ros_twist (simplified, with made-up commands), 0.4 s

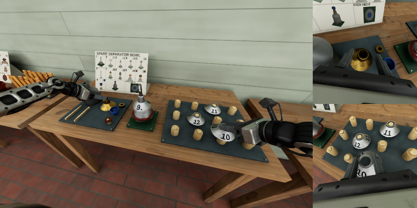R 457 -196 108, 62 45 -65, 59 -81 0, 37. L 544 458 92, 67 -35 -65, -46 -89 1, 60. Camera 123 20 445, 75 18 -63, 23 -97 0

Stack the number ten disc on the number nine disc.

right_twist: {linear: {x: 0.028, y: 0.204, z: 0.116}, angular: {x: 0.00, y: 0.00, z: 0.00}}
right_gripper: {position: 0.028}
left_twist: {linear: {x: 0.000, y: 0.000, z: 0.000}, angular: {x: 0.00, y: 0.00, z: 0.00}}
left_gripper: {position: 0.060}
